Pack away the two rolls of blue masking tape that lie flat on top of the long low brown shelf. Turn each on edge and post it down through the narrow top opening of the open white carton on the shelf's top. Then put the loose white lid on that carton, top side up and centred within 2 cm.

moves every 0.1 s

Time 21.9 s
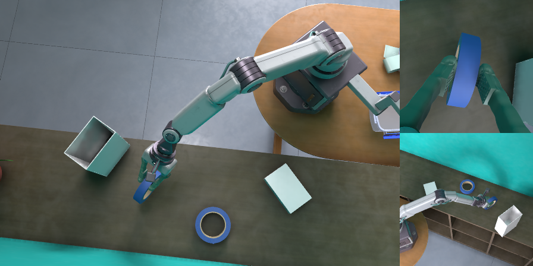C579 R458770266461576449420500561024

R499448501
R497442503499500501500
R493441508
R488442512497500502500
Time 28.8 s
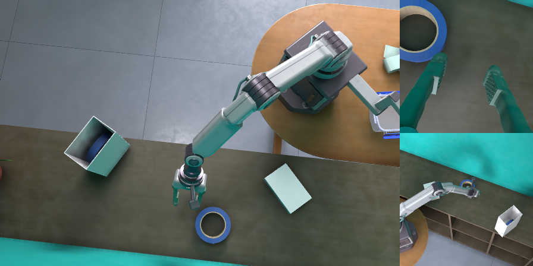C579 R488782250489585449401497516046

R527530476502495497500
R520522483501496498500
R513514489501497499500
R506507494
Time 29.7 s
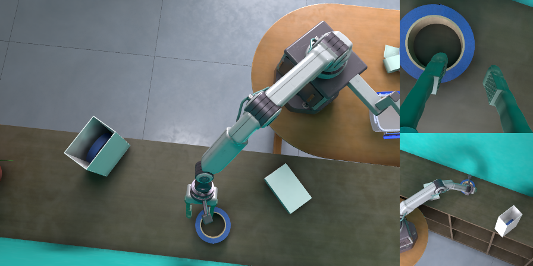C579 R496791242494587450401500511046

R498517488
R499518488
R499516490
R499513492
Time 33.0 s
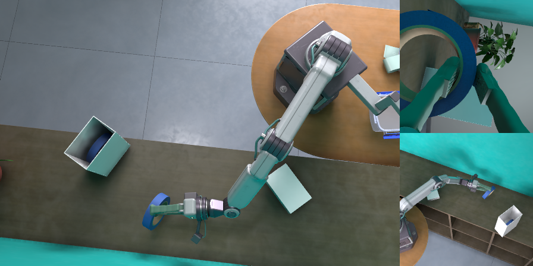C579 R463772248401512500488401509016

R509518523512513513500
R508511517507509508500
R504505509503505504500
hold
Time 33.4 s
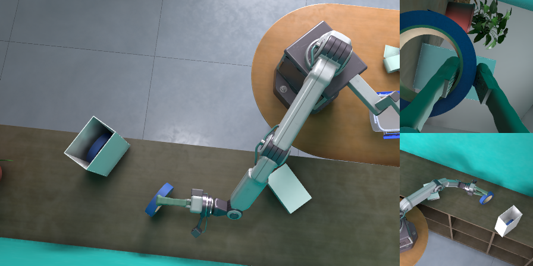C579 R466776254401500512500400500016

hold
hold
R500501500
R500503500
R500505500
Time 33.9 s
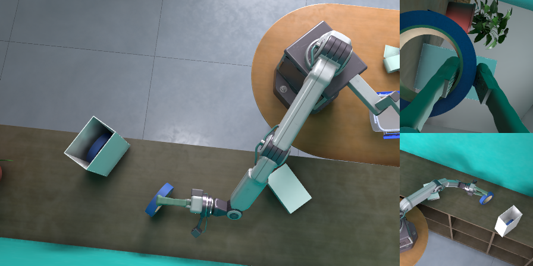C579 R466777254401500512500400500016

R500506500
R500506500
R500506500
R500506500
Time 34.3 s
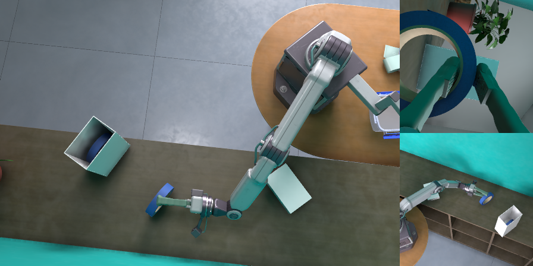C579 R466779254401500512500400500016

R500500500
hold
hold
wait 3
R500500500500500500529
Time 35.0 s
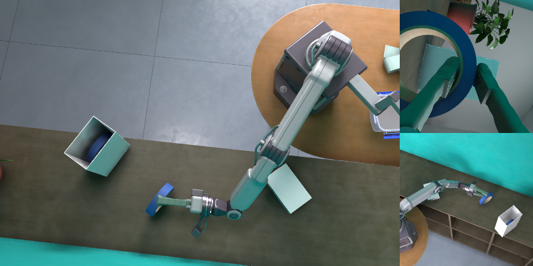C579 R466779254401500512500400500016

hold
hold
hold
hold
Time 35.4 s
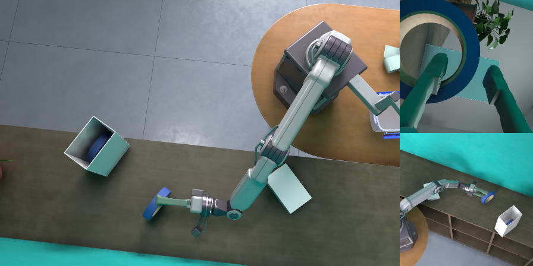C579 R466779254401500512500400500046

hold
hold
hold
hold
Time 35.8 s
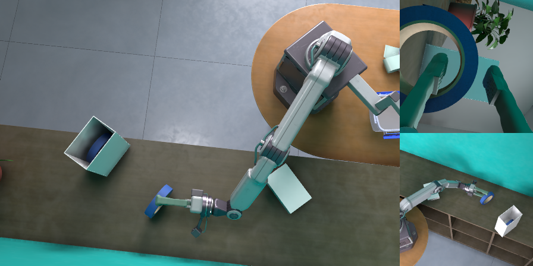C579 R466779254401500512500400500046

hold
hold
hold
R508500499
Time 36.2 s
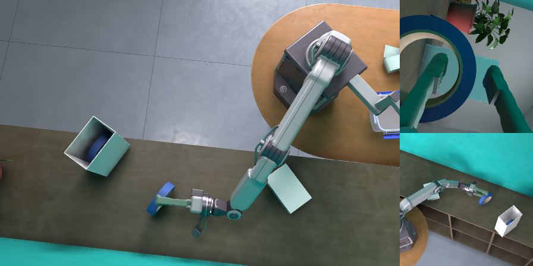C579 R466779254401500512500400500046

R518500496500500499500
R526499492498498496500
R528496489494495493500
R519492487489492486500
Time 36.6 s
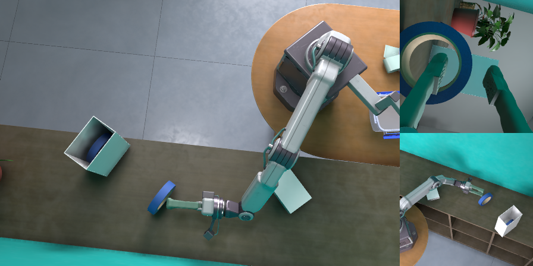C579 R475778251400506508494400504046

R507490486485489478509
R504489490483489474500
R507490495483491473500
R508493500482493473500
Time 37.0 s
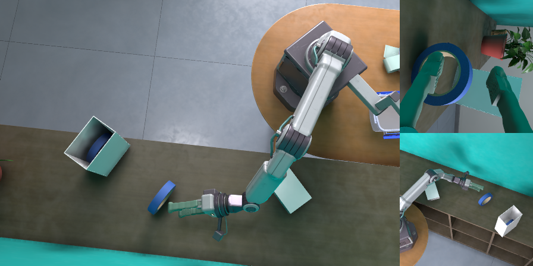C579 R479774246409540487458412523055

R506495503481496473500
R501497505481499473500
R495497506481500473500
R487497509480502474500
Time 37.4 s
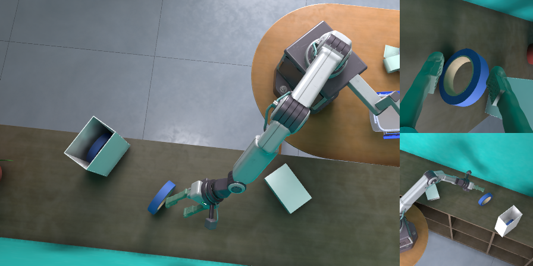C579 R479772248432567469428446543055

R480496511480504475500
R477493513481505476500
R478491515483505479500
R484492513488503484500
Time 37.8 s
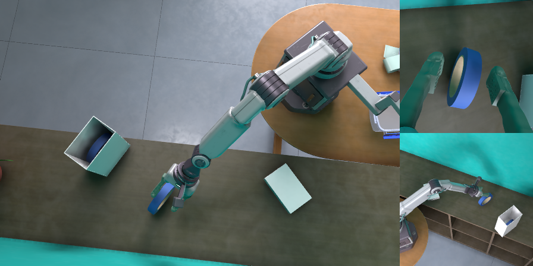C579 R470769254455576453419488558055

R490494510493502490500
R495497505497501495500
R499499502
hold
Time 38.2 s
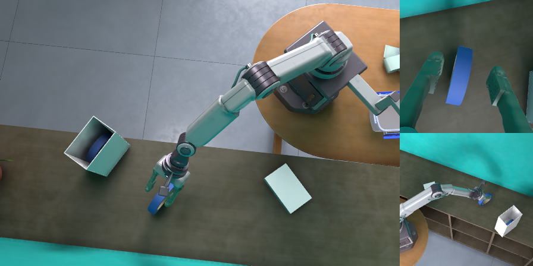C579 R467768257462577449420500560055

hold
R500507500
R500514501
R499518499
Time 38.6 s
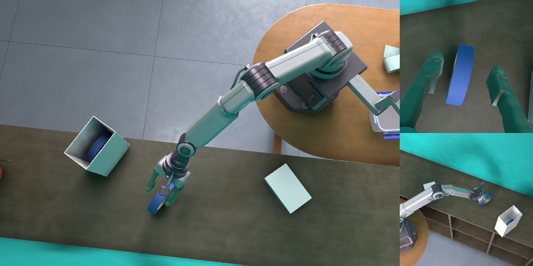C579 R467771257462577449420500560055

R497518497499501501500
R497516495
R498512496500500500500
R498508497
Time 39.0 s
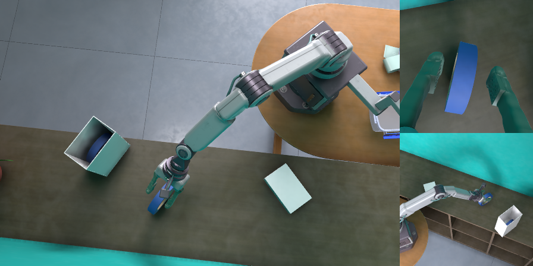C579 R466778256461576449420500560055

R498505498
hold
hold
R500500500500500500465
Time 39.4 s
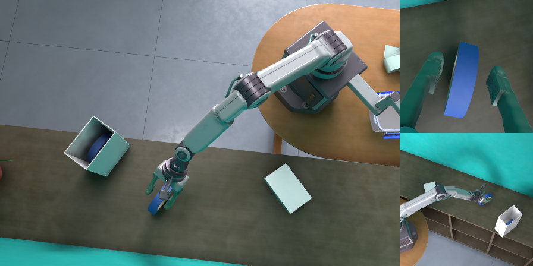C579 R466779255461576449420500560055

hold
hold
hold
hold
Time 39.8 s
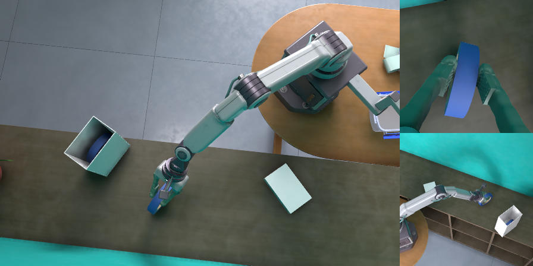C579 R466779255461576449420500560024

hold
R500500500500500500493
R500500500500500500504
hold
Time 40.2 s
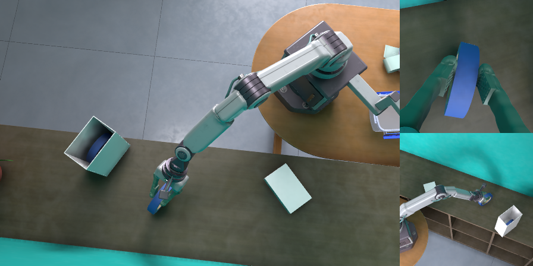C579 R466779255461576449420500560024

hold
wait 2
R500494500
R499485499
R495471499498500501500
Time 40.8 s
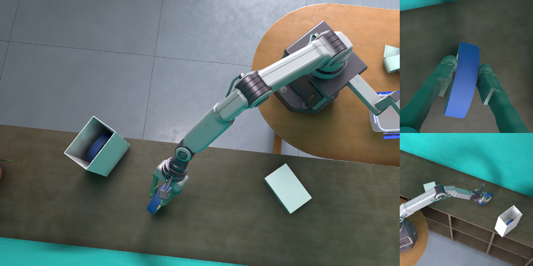C579 R466776255461576449420500560024

R488459500496500502500
R476451502495500504500
R466447504493501506500
R462446507491501508500
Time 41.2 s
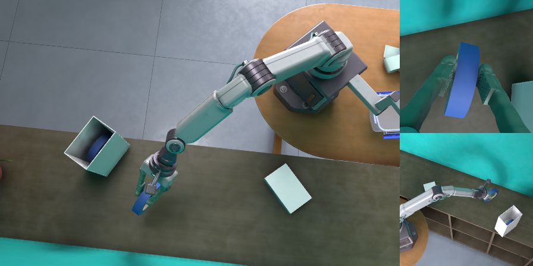C579 R456756256457570443420500561024

R462445509491500509500
R463446512492500509500
R465447517492500509500
R467449524492500509500
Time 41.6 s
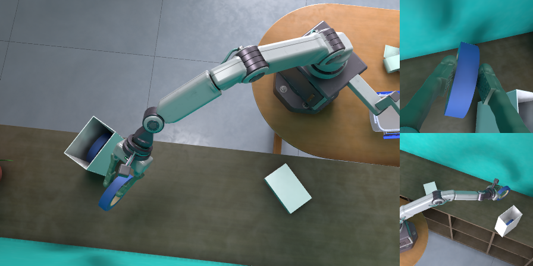C579 R440733261449556435421498561024

R468453531493500508500
R470465542495499505500
R474478550496498503500
R479493552497498500500
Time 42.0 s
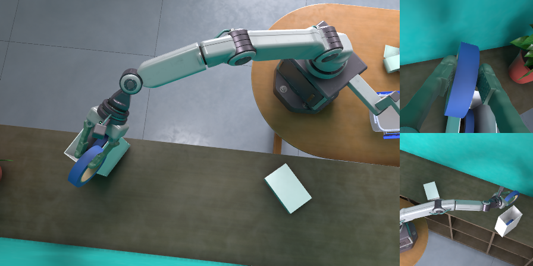C579 R427717279446547430420496560024

R485504548498498498500
R491506537499499498500
R495504524
R498503511500500499500
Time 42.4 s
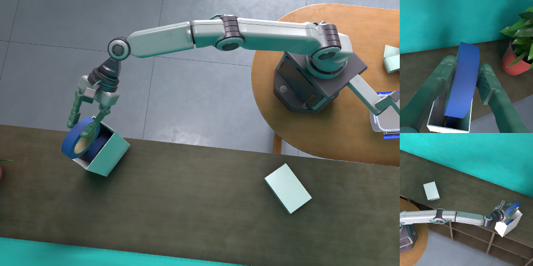C579 R423719295448547428419499558024

R499501504
hold
hold
R499510499500500498500
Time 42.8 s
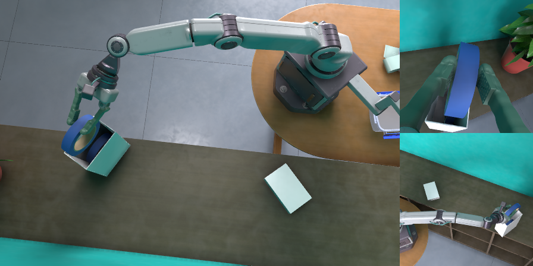C579 R423719296449547428419500558024

R498521498499500496500
R497529498498500495500
R497532499498500494500
R497535500498500493500
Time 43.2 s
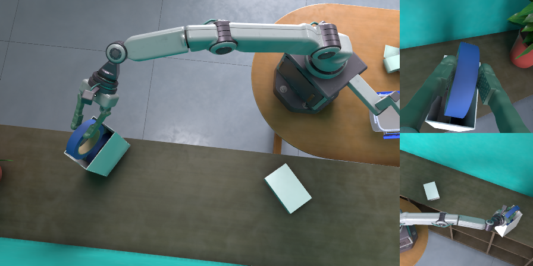C579 R422729295452549427419506558024

R498535500498500493500
R500533499498500494500
R501530498498500495500
R502525497499500497500
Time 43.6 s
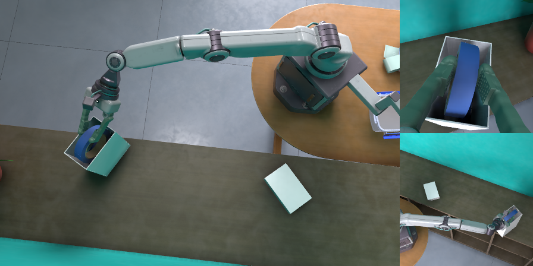C579 R421745295457551426420517558024

R502520498500500498500
R502513498501500499500
R502508499
R501504499
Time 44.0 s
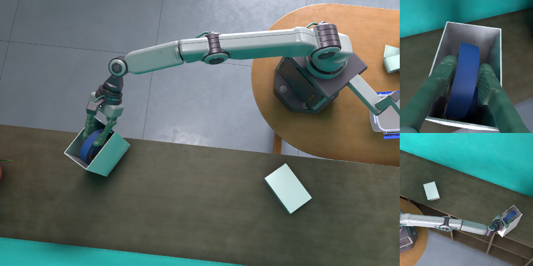C579 R422752294458552426420518558024

R500501500
hold
hold
R500500500500500500510
R500500500500500500509
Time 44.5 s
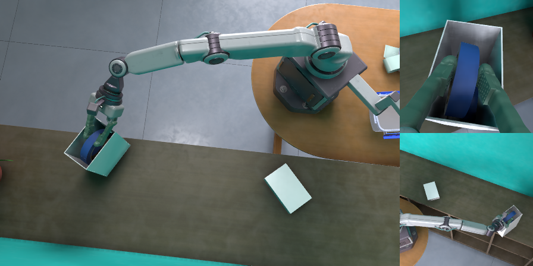C579 R422752294458552426420518558026

hold
hold
hold
hold
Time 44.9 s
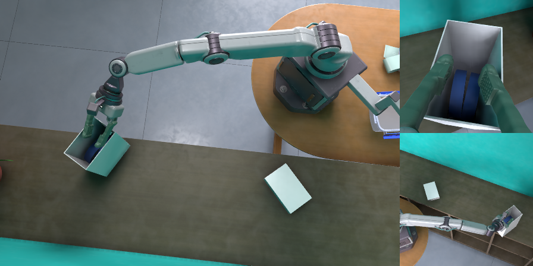C579 R422752294458552426420518558033

hold
R501493504
R504484506500499500500
R512477504501497501500
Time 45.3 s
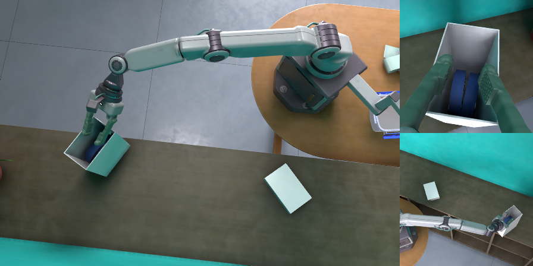C579 R423749296458552426420517557033

R523476497501493502540
R536481483502488503540
R547488471502484504540
R553493466502482505540
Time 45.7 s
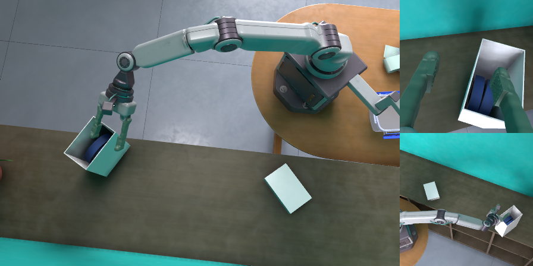C579 R437741289468553421411512544074

R555496467502482506526
R556499470501482506500
R557502473500483505500
R558507475500484505500
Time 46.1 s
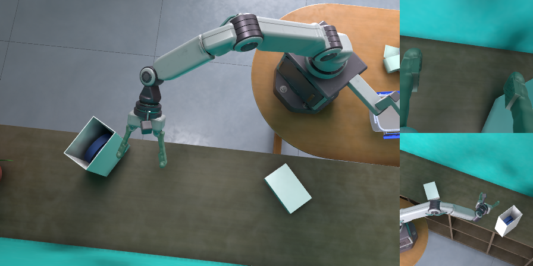C579 R462740276484552416402503520100

R558512477501484505500
R557517480501484504500
R557520483500485502500
R557524486500485502500
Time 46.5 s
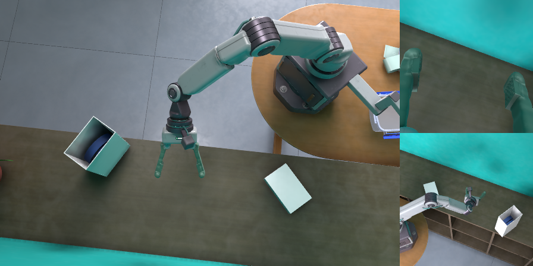C579 R487746268500551414400497498100

R556527489500486501500
R555530492501487501500
R554532494501487500500
R554533497502487500500
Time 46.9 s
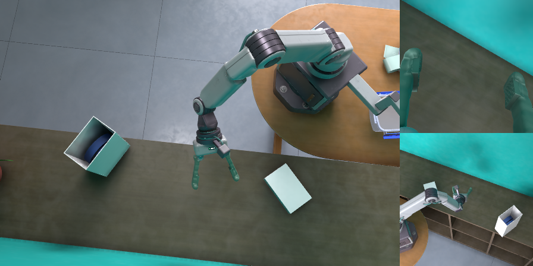C579 R511759264516552416403495478100

R553533500502488500500
R553533502502488499500
R553533505502488499500
R554531509502488499500
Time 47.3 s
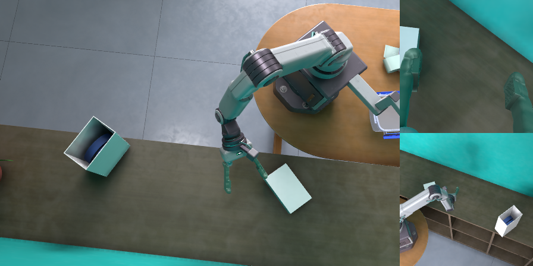C579 R534773265531554422408497461100

R553528512503488499500
R550523513503489499500
R544519514503490500500
R533514512502493500500
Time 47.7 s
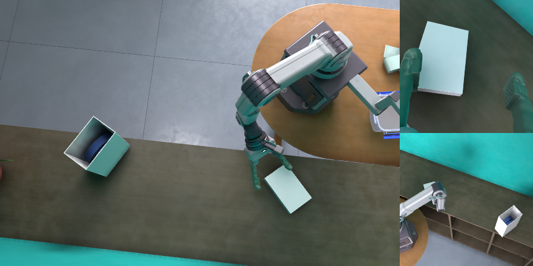C579 R556783271543557430415499447100

R521508508501495500500
R510504504
R503501501
hold
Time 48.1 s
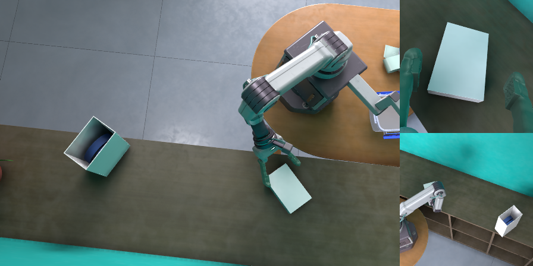C579 R562785273546557432418499443100

hold
R503507496
R506514491
R508519489
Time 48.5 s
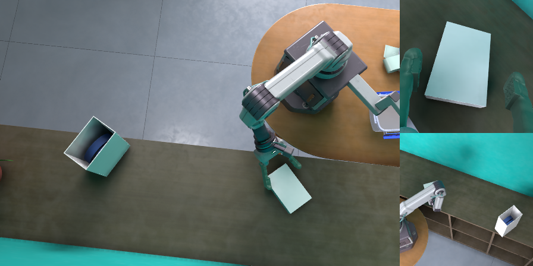C579 R564789271547557432418500443100

R508520488501499499500
R508517490
R506514492
R504510494
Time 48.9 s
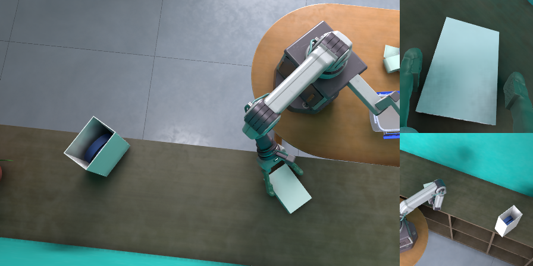C579 R567797267548557433418501442100

R502506496
hold
hold
R500500500500500500484
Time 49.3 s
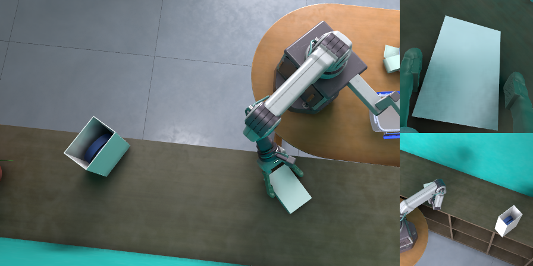C579 R567798266548557433418501442100

hold
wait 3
R500500500500500500497
hold
hold
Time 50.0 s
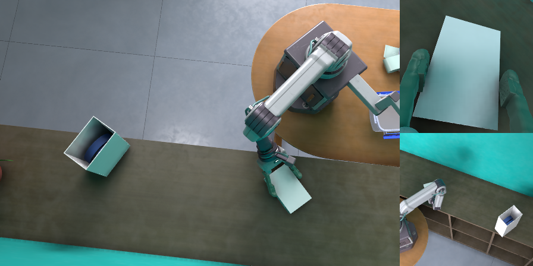C579 R567798266548557433418501442086

R500491499
R499481498
R498468498
R496458497
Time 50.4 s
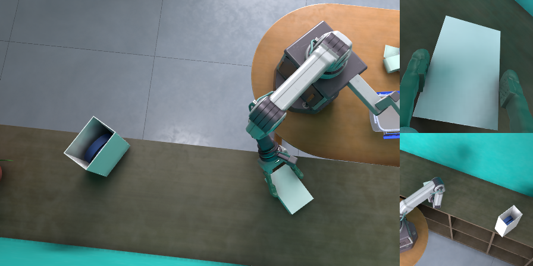C579 R567790265548557433418501442085

R485453493499502500500
R471453488498505501500
R459458485497507502500
R452463484497507502500
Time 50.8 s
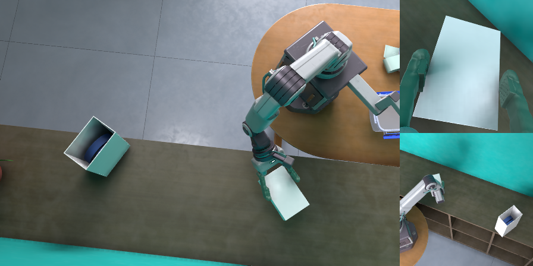C579 R555770260542557429415498448085

R448467486498508502500
R447468489498509503500
R446468492499509504500
R445469494499510504500
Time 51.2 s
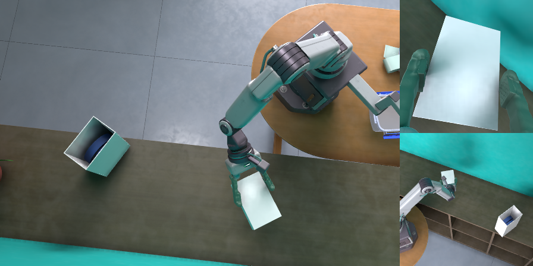C579 R532756255530557424409493458085

R444470497500511504500
R444471500500512504500
R443473504501512503500
R442475507501513503500
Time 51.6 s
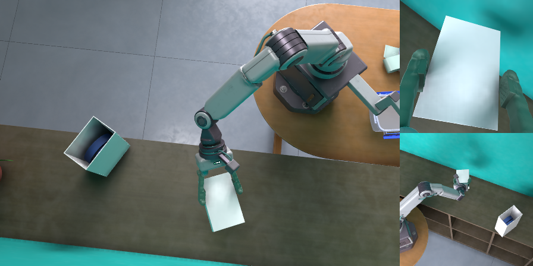C579 R507743255514559420404488474085

R441478510502514503500
R441481512502515502500
R441485515502516501500
R440489518502516500500
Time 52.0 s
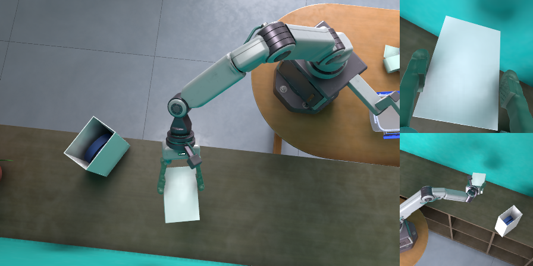C579 R481735260495562421401485495085

R440494521502517500500
R441498523502518500500
R442502526501519499500
R443506529501519499500
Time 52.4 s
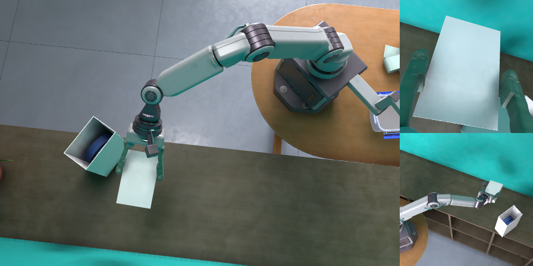C579 R455733270476564427403486520085

R445507532500519499500
R447506534500519499500
R453506534499519500500
R460505532499517501500
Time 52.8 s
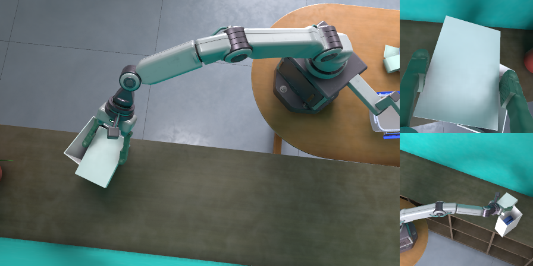C579 R433736285457564436412487546085

R470504525499513501500
R481502517499509500500
R491501509
R497500503
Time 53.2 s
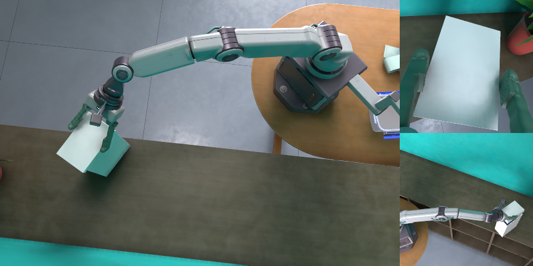C579 R424737293449563442419488558085

hold
hold
R500501499
R500502499
R500505499
